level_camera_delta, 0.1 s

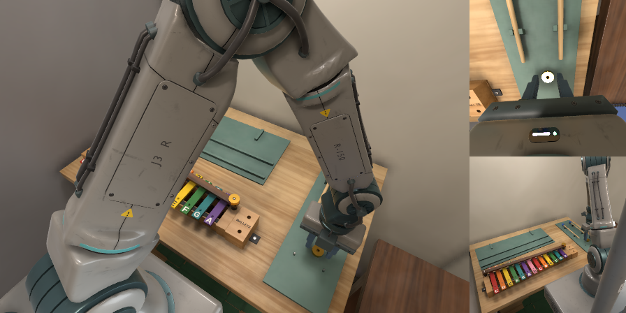R 196 580 259, -1 100 0, 85 1 -53, 36. Camera 1436, 0 73 68, 100 -1 0

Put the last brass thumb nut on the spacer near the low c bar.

R499509500500501500500
